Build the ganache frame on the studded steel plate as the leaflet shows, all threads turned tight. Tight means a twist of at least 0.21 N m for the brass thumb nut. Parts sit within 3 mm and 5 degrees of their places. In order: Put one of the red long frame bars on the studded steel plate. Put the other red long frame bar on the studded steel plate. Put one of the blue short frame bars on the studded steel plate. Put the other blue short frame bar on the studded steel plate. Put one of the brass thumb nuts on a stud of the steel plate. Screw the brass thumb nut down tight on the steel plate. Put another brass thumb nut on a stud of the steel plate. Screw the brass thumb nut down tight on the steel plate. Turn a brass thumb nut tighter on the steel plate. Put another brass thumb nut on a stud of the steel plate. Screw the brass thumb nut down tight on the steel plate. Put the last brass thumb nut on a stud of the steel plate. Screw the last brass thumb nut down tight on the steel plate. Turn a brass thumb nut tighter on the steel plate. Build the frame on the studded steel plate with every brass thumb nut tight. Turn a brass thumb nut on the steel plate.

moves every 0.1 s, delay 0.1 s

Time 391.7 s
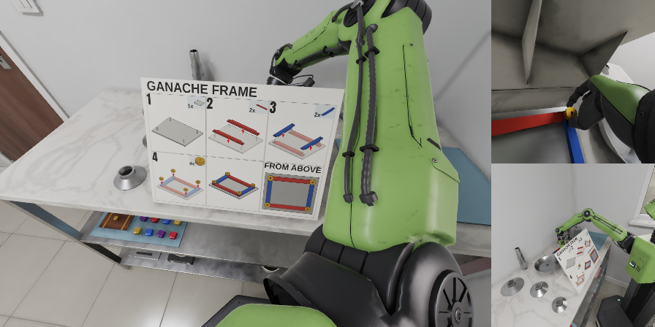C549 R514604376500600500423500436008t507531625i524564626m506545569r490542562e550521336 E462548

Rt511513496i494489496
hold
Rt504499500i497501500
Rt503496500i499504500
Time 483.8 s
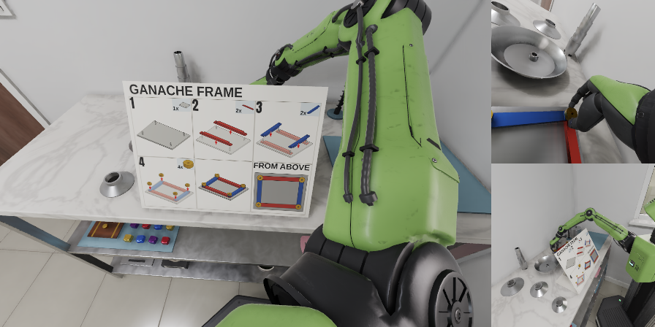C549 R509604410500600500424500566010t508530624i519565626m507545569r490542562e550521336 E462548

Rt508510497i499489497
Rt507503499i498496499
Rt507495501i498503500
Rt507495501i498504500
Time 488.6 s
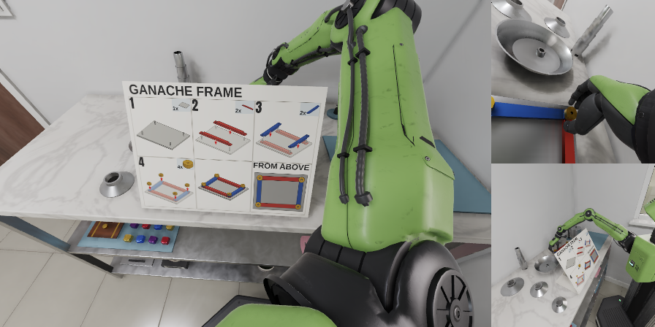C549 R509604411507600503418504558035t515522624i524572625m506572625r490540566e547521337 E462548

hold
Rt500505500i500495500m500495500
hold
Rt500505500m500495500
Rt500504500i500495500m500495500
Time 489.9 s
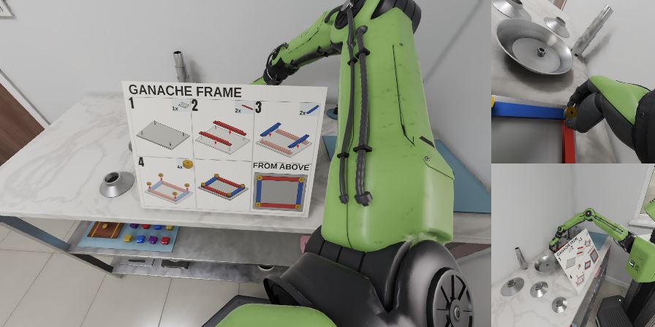C549 R509605411507600503418504558019t514529624i524564625m506562625r490540563e547521337 E462548

Rt504527490i498486495m500489495
Rr500501497
Rt504524491i498488496m501491496
R500500500500502501500i498488496r500501497
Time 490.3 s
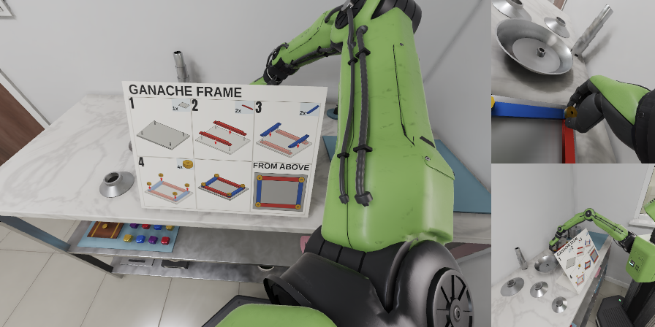C549 R509605411507600503418504558019t514529624i524564625m505562624r490541559e547521337 E462548

R500500500499505503500
R501500499498507504500r500501498
R501500500498508504500t504526491i498487496m499489496
R501500500498507504500t504524492r500501499
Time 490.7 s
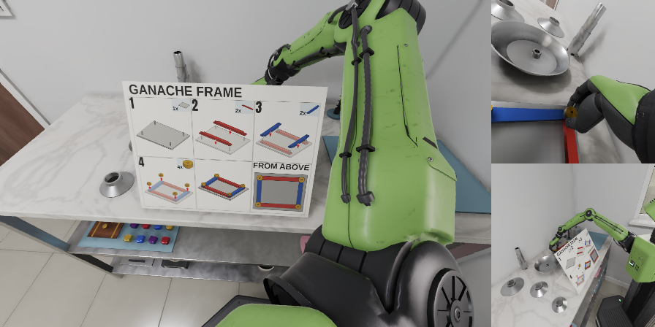C549 R509605411503600501423502564020t514529624i524564625m507563625r490542557e549521337 E462548

R501500500499507504500i498488496r500501499
R501500501499507504500i498487496m500488495
R501500501498507504500t505527490i498486495m500487494
R501500501498508505500t506530488i497484494m500485493
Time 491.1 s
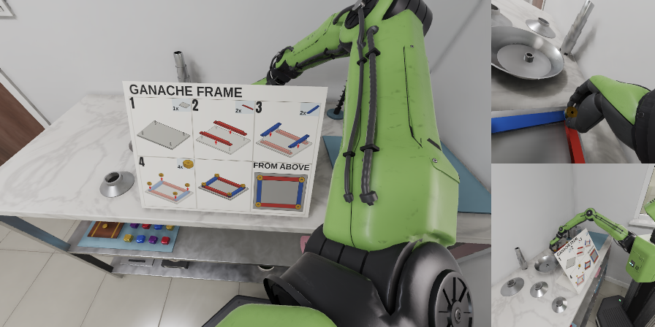C549 R510605411497600499430499571019t514529624i524564625m506563625r490543556e551522336 E462548

R501500501498508505500t506533486i497483493m499484492
R501500500498507504500t507533486i497483494m499484493
R501500501498507504500
R501500501497507505500
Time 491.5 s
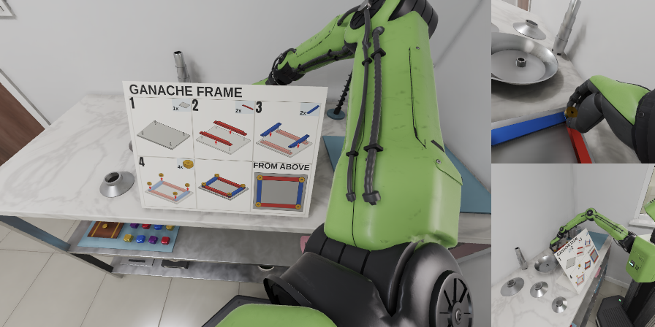C549 R510605411490599496438497578018t513530624i525563625m505563625r490543556e553522336 E462548

R501500501497508505500
R501500501498506504500
Rt510532486i496483493
hold
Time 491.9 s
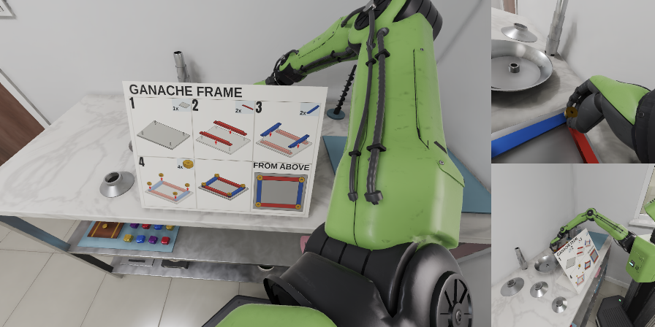C549 R510605411484598494445496584018t512531623i525563625m506563625r490543556e554522336 E462548

hold
R500500501499504502500
R500500501498507504500t511532487i495482493
R500500500497507505500
R501500500497507505500t512532486i496482493
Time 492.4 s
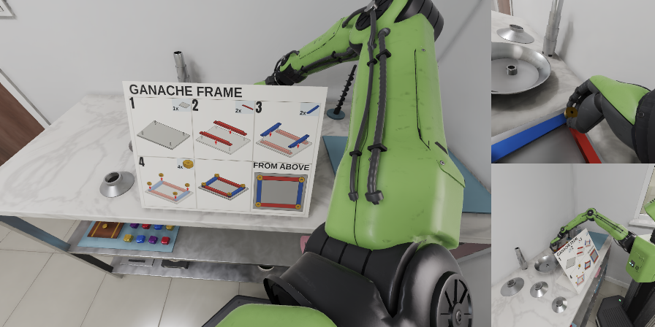C549 R510605411481598493449496586018t512530623i525563625m506563625r490543556e555523336 E462548

R501501501497509506500
R501501500497509506500
R501500500498506504500
hold
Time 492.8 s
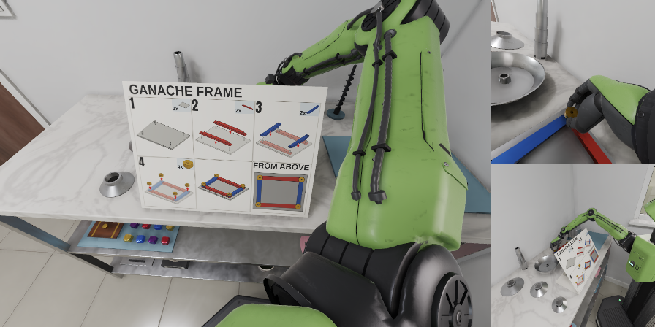C549 R510605411472596492460496591018t512530623i525563625m506564625r490543556e557523335 E462548

Rt513532486
hold
Rt510525491i497486495m500487495
Rt502509498i499495499m500496499
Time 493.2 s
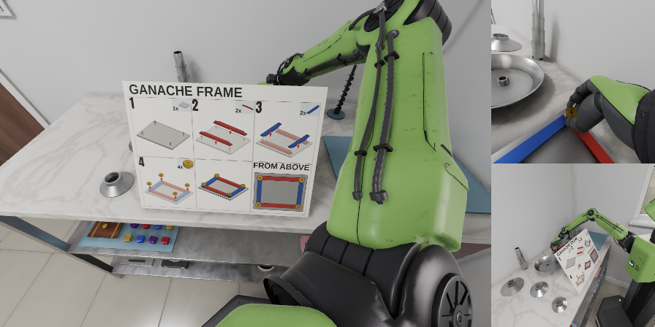C549 R510605411471595491461497592018t514530624i525563625m506563625r490543556e558523335 E462548

Rt498500500i500501500m500501500
Rt498498500i500502500m500502500
Rt499497500i500503500m500503500
Rt500496500i500504500m500504500
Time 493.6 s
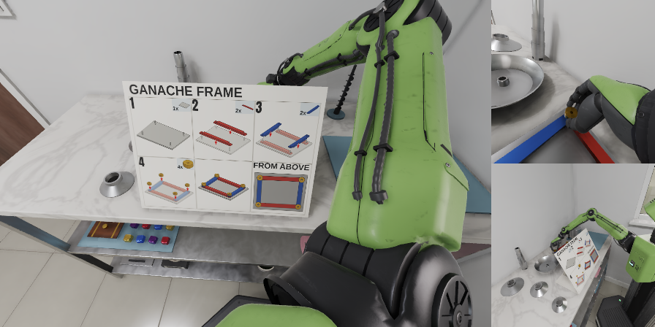C549 R510604411471595491461496592022t512528624i525565626m506565625r490543556e558523335 E462548

Rt502493500i499507500m500507500r500498504
Rt502495500i499505500m500505500r500499505
Rt502497500r500500506
Rr500499506
